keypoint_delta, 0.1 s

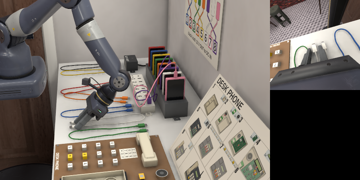R -212 719 1185, -70 71 -13, -18 0 98, 26. Base. Camera 1535, 0 44 90, 100 1 0

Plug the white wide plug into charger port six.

R499502500502501495500501504 B500500500
